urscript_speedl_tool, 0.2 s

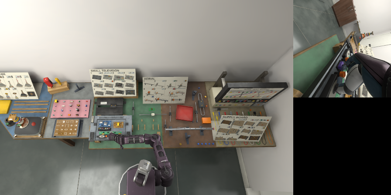R -274 1626 402, -1 88 47, -100 0 -1, 13, tips 14 20 90, 15 54 91, 6 38 53, -9 36 47, -19 35 43. Base. Camera 2472, 1 90 43, 100 -1 0

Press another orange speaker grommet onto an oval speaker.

speedl(in_tool([-0.027, 0.004, -0.052, 0.00, 0.00, 0.00]), a=5)
rq_move(211)
set_thumb([0.000, 0.000, 0.000])
set_index([0.000, 0.000, 0.000])
set_middle([0.000, 0.000, 0.000])
set_ring([0.000, 0.000, 0.000])
set_little([0.000, 0.000, 0.000])
set_base([0.000, 0.000, 0.00])
